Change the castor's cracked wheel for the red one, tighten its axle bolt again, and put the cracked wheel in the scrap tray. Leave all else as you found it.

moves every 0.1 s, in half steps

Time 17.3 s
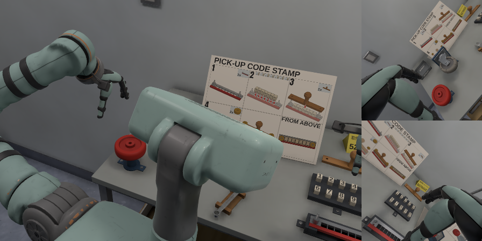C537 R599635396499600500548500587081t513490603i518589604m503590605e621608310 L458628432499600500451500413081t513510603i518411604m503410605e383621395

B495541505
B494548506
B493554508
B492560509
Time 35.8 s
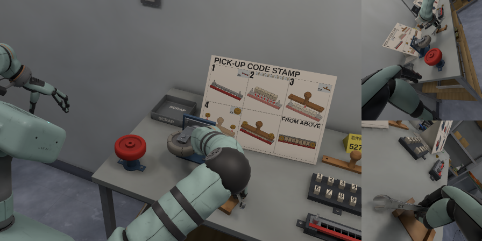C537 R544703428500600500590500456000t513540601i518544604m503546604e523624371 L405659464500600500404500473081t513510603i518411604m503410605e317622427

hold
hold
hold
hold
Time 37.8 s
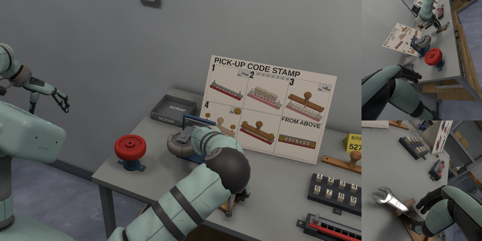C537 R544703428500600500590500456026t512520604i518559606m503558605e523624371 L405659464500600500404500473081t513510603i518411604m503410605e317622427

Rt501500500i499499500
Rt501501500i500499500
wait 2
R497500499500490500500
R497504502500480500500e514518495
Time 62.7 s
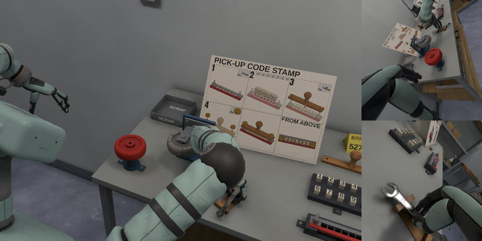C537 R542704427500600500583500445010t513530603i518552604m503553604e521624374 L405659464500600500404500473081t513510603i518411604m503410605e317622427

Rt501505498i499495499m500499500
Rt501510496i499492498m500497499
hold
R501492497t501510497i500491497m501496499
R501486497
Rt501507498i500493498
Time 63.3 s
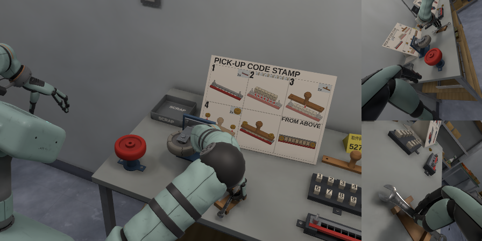C537 R543702427500600500583500445000t514536601i518547603m504550604e521623373 L405658464500600500404500473081t513510603i518411604m503410605e317622427

R499496498t500503499i500496499m500499500
Rt499496502i500500501m500501501
hold
hold
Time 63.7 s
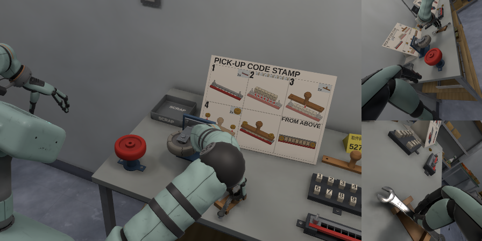C537 R542702427500600500583500445002t513535602i518547604m504550604e521623373 L405659464500600500404500473081t513510603i518411604m503410605e317622427

Rt500495501i500503500m500502500
Rt500491502i500507501m499505501
Rt500488502i500509501m499506501
Ri500507501m500505501
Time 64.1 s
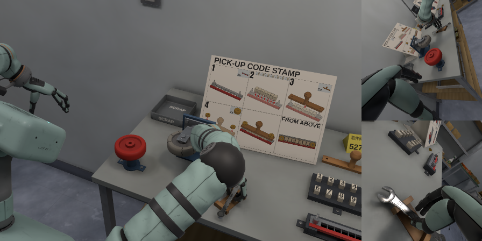C537 R542703427500600500583500445018t513525604i518555605m503555605e521623373 L405659464500600500404500473081t513510603i518411604m503410605e317622427

hold
hold
hold
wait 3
R499500498499496498500
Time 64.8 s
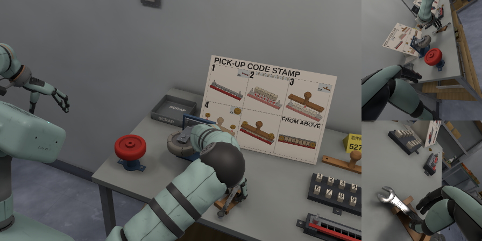C537 R542703427500600500583500445023t513522605i518557605m504557605e521623373 L405659464500600500404500473081t513510603i518411604m503410605e317622427

R499504498497494495500
R499506498494492492500
R499506498494492492500
R499502498
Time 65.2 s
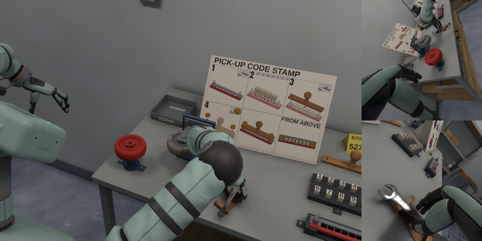C537 R542704427505600497586494450023t513522605i518557605m504557605e520624375 L405659464500600500404500473081t513510603i518411604m503410605e317622427

hold
hold
R499496498500496500500t500506500i500495500m500495500
R497496499500494500500
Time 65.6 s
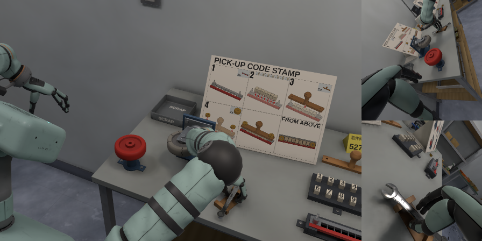C537 R542704427506600496587493451021t513523605i518556605m504556606e520624375 L405658464500600500404500473081t513510603i518411604m503410605e317622427

Rt500506500i500494500m500494500
Rt500505500i500494500m500494500
Rt500505500i500494500m500494500
Rt500503499i500498499m500499499
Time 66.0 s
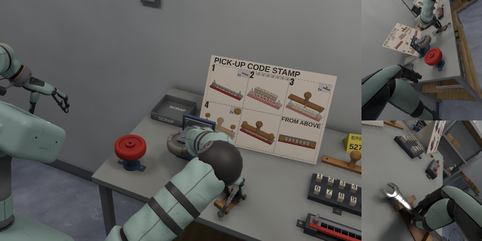C537 R542704427506600497588493452011t513527605i518550606m504550606e520623375 L405658464500600500404500473081t513510603i518411604m503410605e317622427

Rt500507497i500497498m500499498
Rt501511496i499494497m500498498
hold
Rm500496499
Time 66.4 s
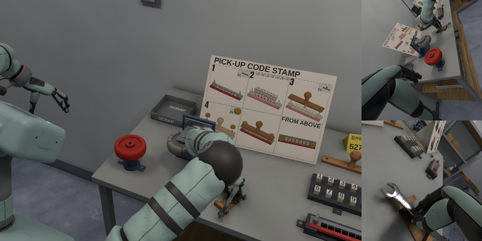C537 R542704427506600496588493452010t513528604i517550605m504551605e520624375 L405659464500600500404500473081t513510603i518411604m503410605e317622427

hold
Ri500495498
hold
hold
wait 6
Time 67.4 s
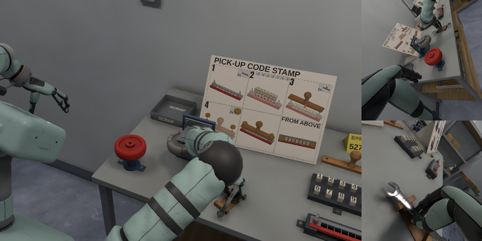C537 R542704427506600497588493452009t513528604i518551605m504550606e520624375 L405659464500600500404500473081t513510603i518411604m503410605e317622427

R499492498
R499488498
R501488497
R501490497
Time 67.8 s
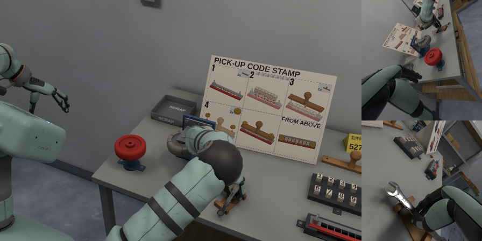C537 R542703427506600497588493452009t513528604i518551605m504550606e520623375 L405659464500600500404500473081t513510603i518411604m503410605e317622427

R499492498
R499494498
hold
hold
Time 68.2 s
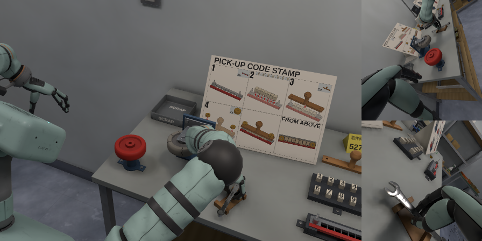C537 R542702427506600497588493452009t513528604i518551605m504550606e520623375 L405659464500600500404500473081t513510603i518411604m503410605e317622427

R501480497
R501458497
R498436497
R498422497
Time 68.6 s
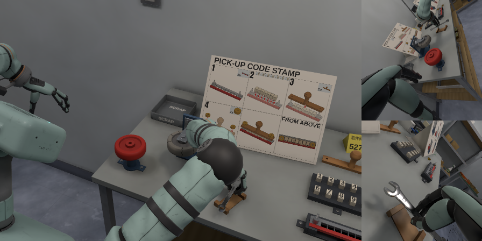C537 R542695427506600497588493452009t513528604i518551605m504550606e519619372 L405659464500600500404500473081t513510603i518411604m503410605e317622427

R499416498e498484482
R499416498e499488484
R496420501e487480492
R487422506500496500500e482478498
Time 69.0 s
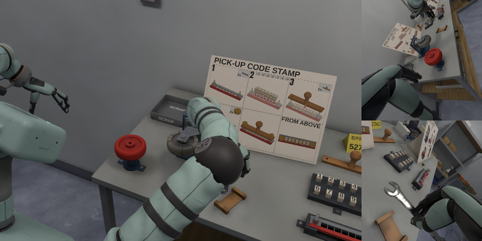C537 R542677427505600497588494452009t513529604i518551605m504550606e518614367 L405659464500600500404500473081t513510603i518411604m503410605e317622427

R473444514500474500500
R462472519500452500500
R455490523500444500500
R449496528500440500500
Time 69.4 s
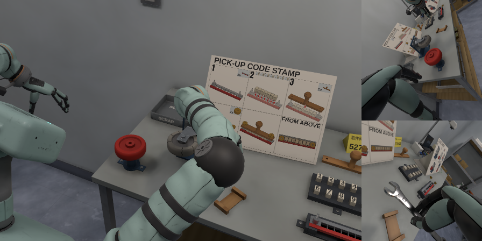C537 R534669432506600498598493481009t513529604i518551605m504550606e518612363 L405658464500600500404500473081t513510603i518411604m503410605e317622427

R447498529498440501500
R445498530499440503500
R445498530502440503500
R446498527501440502500
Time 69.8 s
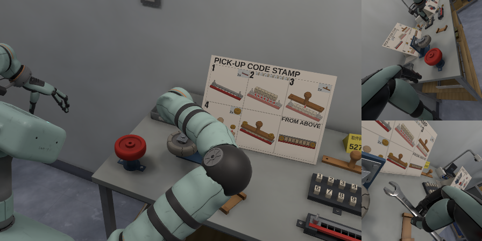C537 R522669439506600501596494526009t513529604i518551605m504550606e522615361 L405659464500600500404500473081t513510603i518411604m503410605e317622427

R446498527501440502500
R447498529499440503500
R447498529499440503500
R445500530502440503500
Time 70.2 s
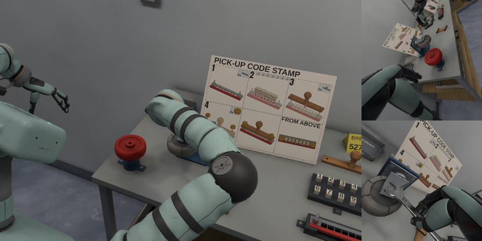C537 R511669445505600502575495566009t513529604i518551605m504550606e525619361 L405659464500600500404500473081t513510603i518411604m503410605e317622427

R445500530502440503500
R447498529499440503500
R447498529499440503500
R445498530501440504500
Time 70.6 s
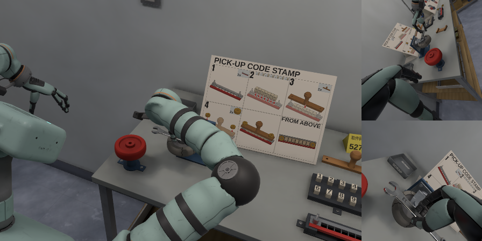C537 R499669452503600503538496593009t513529604i518551605m504550606e527624364 L405658464500600500404500473081t513510603i518411604m503410605e317622427

R445500530501440504500
R450500529502442503500
R458504524501450502500
R468510517499462503500
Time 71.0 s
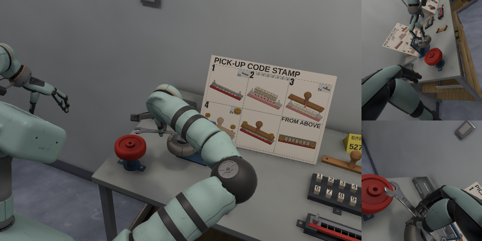C537 R488670459500600504496496600009t513529604i518551605m504550606e527629370 L405659464500600500404500473081t513510603i518411604m503410605e317622427

R481518508499480503500
R492520503501494502500e501512509
R497512499e499504506
Re499502503
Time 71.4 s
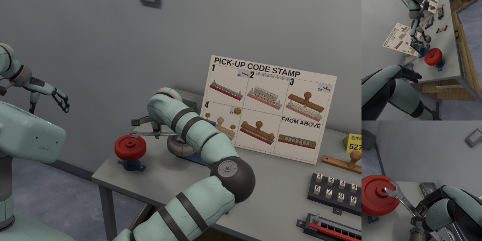C537 R485674461499600504487496599009t513529604i518551605m504550606e527632372 L405659464500600500404500473081t513510603i518411604m503410605e317622427

hold
hold
R502500499502500499500
R502502503
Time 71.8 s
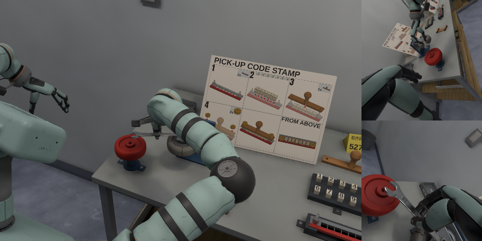C537 R485675461499600504487496599009t513529604i518551605m504550606e527632372 L405659464500600500404500473081t513510603i518411604m503410605e317622427

R501500502501500497500
hold
R501498497
R501500497
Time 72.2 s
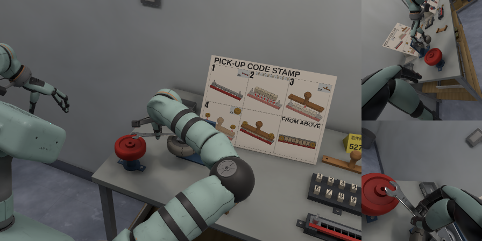C537 R486675461500600504487496599009t513529604i518551605m504550606e527632372 L405659464500600500404500473081t513510603i518411604m503410605e317622427

R501502497
hold
R499498496500498500500
R498498494500496500500
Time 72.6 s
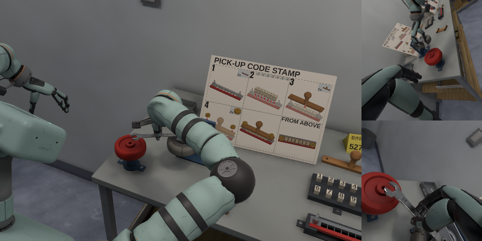C537 R485676461500600504486496599009t513529604i518551605m504550606e527632372 L405659464500600500404500473081t513510603i518411604m503410605e317622427

R499498498501502502500
R499498503501508502500
R500500500
R501502497502498499500
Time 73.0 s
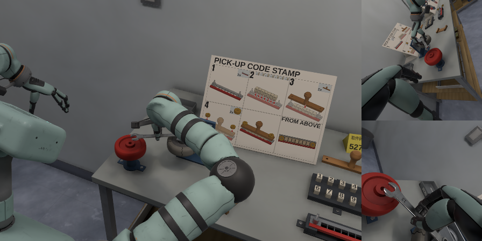C537 R485677461500600505489495599009t513529604i518551605m504550606e527632372 L405659464500600500404500473081t513510603i518411604m503410605e317622427

R499502496
R499502496499498498500
R498504497498500494500
R499504498502500489500
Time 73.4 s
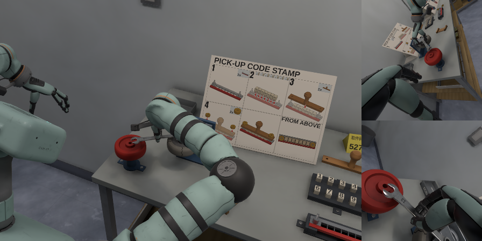C537 R485678461503600505487496599009t513529604i518551605m504550606e527633373 L405659464500600500404500473081t513510603i518411604m503410605e317622427

R498502497503500486500
R498504497501500487500
hold
hold
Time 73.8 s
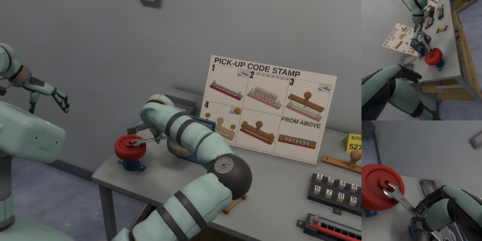C537 R485679461510599506487496599009t513529604i518551605m504550606e526632374 L405659464500600500404500473081t513510603i518411604m503410605e317622427

hold
R501488497498500511500
R503480498496500522500
R505478497495498525500
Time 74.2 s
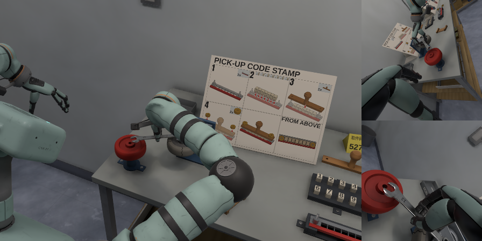C537 R485677461500600503487497599009t513529604i518551605m504550606e527632373 L405659464500600500404500473081t513510603i518411604m503410605e317622427

R503480498495498525500
R502488499497500517500
hold
hold
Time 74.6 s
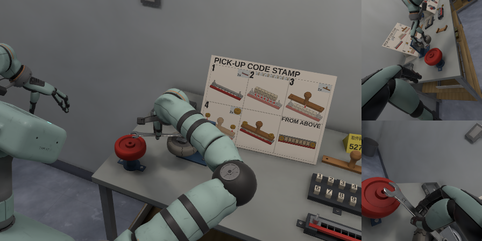C537 R486675461490599501487498599009t513529604i518551605m504550606e528634372 L405659464500600500404500473081t513510603i518411604m503410605e317622427

R499498496
R501500494502496499500
R501500494500494500500
R500498500500502500500
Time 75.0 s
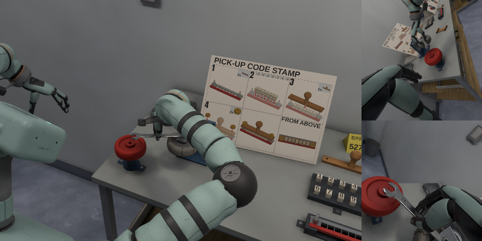C537 R486676461490600501485497599009t514529604i518551605m504550606e529635372 L405658464500600500404500473081t513510603i518411604m503410605e317622427

R499498506500510500500
R498498501
R501500494500498500500
R500500493
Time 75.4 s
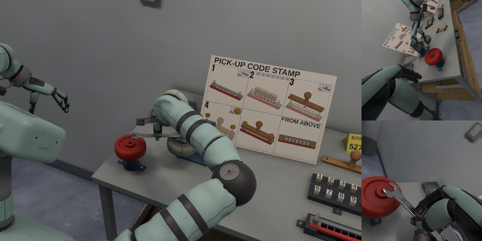C537 R486676461490600501487498599009t514529604i518551605m504550606e528634372 L405659464500600500404500473081t513510603i518411604m503410605e317622427

R499502496502498499500
R501504497501498494500
R499506498500500490500
R499504498503500486500
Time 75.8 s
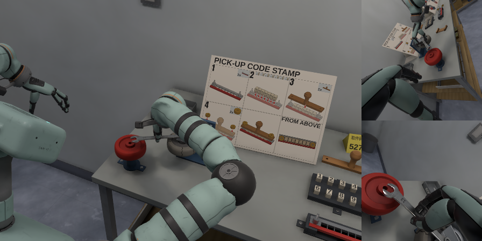C537 R485678461496600502487498599009t514529604i518551605m504550606e528634372 L405659464500600500404500473081t513510603i518411604m503410605e317622427

R498504497503500486500
hold
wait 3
Rt500505498i500497499m500498499
Rt501500500i500499500m500499500
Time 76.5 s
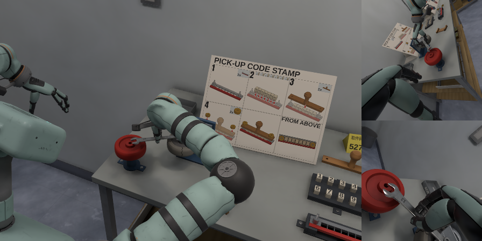C537 R485679461500600503487497599010t514528604i518551605m504550606e527634373 L405659464500600500404500473081t513510603i518411604m503410605e317622427

Rt500499500i500501500m500501500
Rt500499500i500502500m500502500
Rt500498500i500503500m500503500
Rt500497500i500503500m500503500
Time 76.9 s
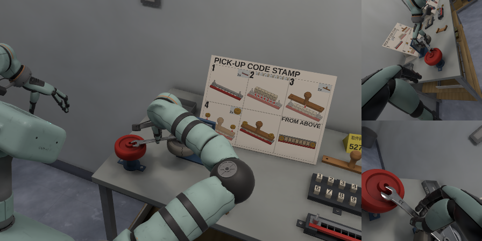C537 R485679461500600503487497599014t514526604i518553605m504552606e527634373 L405659464500600500404500473081t513510603i518411604m503410605e317622427

Rm500504500
Rt499498500m500502500
hold
hold
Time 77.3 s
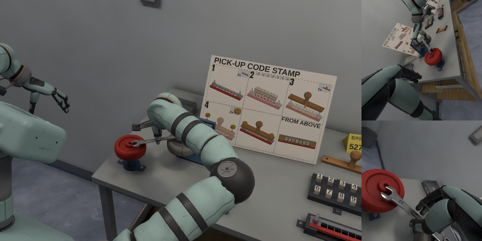C537 R485679461500600503487497599019t513524604i518555605m503555606e527634373 L405659464500600500404500473081t513510603i518411604m503410605e317622427

R496502498e495496506
R491508497497502499500
R488510496496504501500
R488512496496504501500
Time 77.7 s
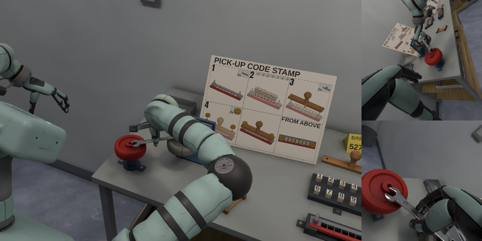C537 R484681461500600500488500599019t513524604i518555605m503555606e526633374 L405659464500600500404500473081t513510603i518411604m503410605e317622427

R492510491497496499500
R496502483500484500500
R501498477500476500500
R505496475500474500500
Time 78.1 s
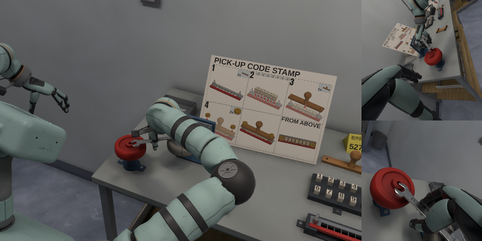C537 R483683458501600500476501597020t513524604i518556605m503555606e528634373 L405659464500600500404500473081t513510603i518411604m503410605e317622427

R508496476500472500500
R508498476500472500500
R506498474500472500500
R510498472500472500500i500492499
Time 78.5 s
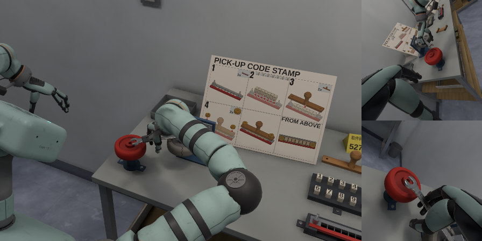C537 R485682454501600500456500590024t513524604i517565606m503555606e531637369 L405659465500600499404500473081t513510603i518411604m503410605e317622427

R511498471500472500500i500487499
R513498469501470502500i501484498
R515498468501470502500i501482498
R517498472500472500500i501481497
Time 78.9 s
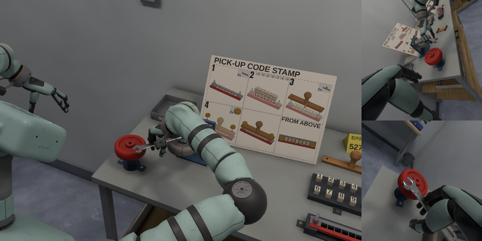C537 R487682449500600500438500579021t513523604i518559606m503555606e534641366 L405659464500600500404500473081t513510603i518411604m503410605e317622427

R516498474500472500500i500483497
R519498478500470500500
R519498482500470500500i499494498
R516498484500472500500i500503501
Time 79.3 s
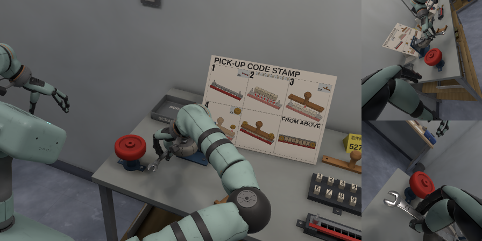C537 R491682445501600501423500563014t513523605i518545603m503555606e535644364 L405658464500600500404500473081t513510603i518411604m503410605e317622427

R517498486500474500500i500508502
R517498486498474501500i500509502
R517496486500472500500e498506508
R518498488499472498500e496504512
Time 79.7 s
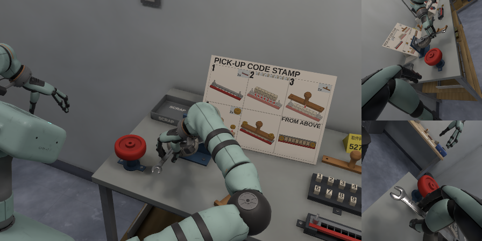C537 R495682442500600501411500546019t513523605i518555605m503555606e536646364 L405658464500600500404500473081t513510603i518411604m503410605e317622427

R519498489499472498500e496506515
R519498489500472500500
R515494494504480499500
R507490503511494498500
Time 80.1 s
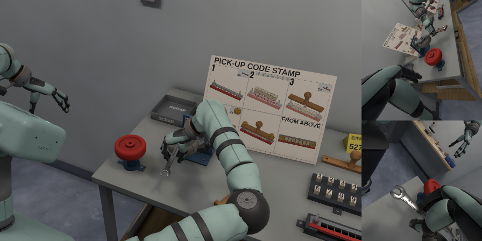C537 R499682442500600503405500530019t513524604i518555605m503555606e536647365 L405659464500600500404500473081t513510603i518411604m503410605e317622427

R500486507516502499500
R498484508518504498500
R497488507513504498500
R498494504
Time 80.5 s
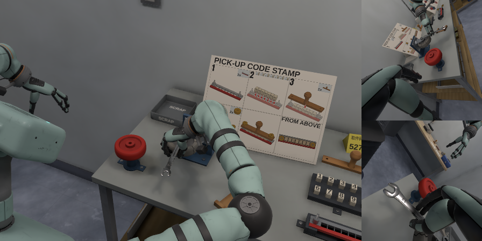C537 R499680444502599513405497532019t513524604i518555605m503555606e537647363 L405658464500600500404500473081t513510603i518411604m503410605e317622427

R500496500
hold
hold
R496498498504500502500t500505500i500495500m500494500
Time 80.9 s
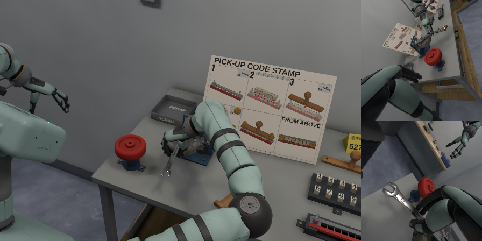C537 R499680444501599514405497532019t513524604i518555605m503555606e537647363 L405659464500600500404500473081t513510603i518411604m503410605e317622427

R495498496506500501500
R498496497504500499500t500505500i500494500m500494499
R499496498i500494500m500496499
Rt500503499i500498499m500498499
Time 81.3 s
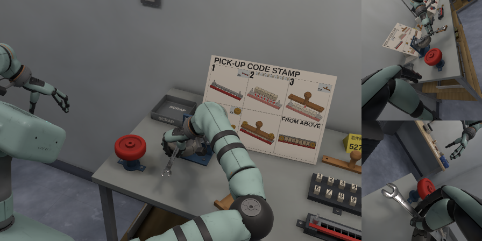C537 R498680444501599516405496532011t513526605i518550606m503550606e537648362 L405658464500600500404500473081t513510603i518411604m503410605e317622427

Rt501508498i500496498m500497499
Rt501511496i500495497m500497498
hold
Rt501511497i499494498m500496498
hold
Rt501510497
hold
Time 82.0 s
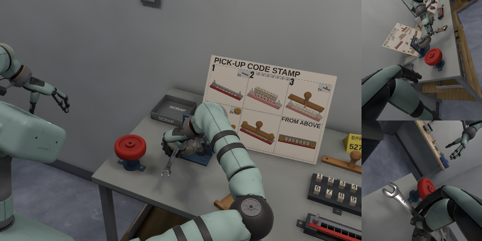C537 R498680444501599516405496532009t513528604i517550605m503550605e537648362 L405658464500600500404500473081t513510603i518411604m503410605e317622427

hold
hold
hold
Rt500510497
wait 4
R499490498492500503500
R499484498485500503500
R500486500488502503500
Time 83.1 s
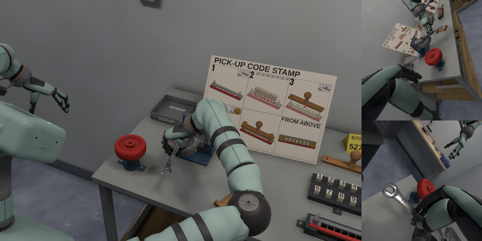C537 R498678444500600510405496533009t513528604i517550605m503550605e536647364 L405659464500600500404500473081t513510603i518411604m503410605e317622427

R498490501492502503500
R499492498
R501492497
hold
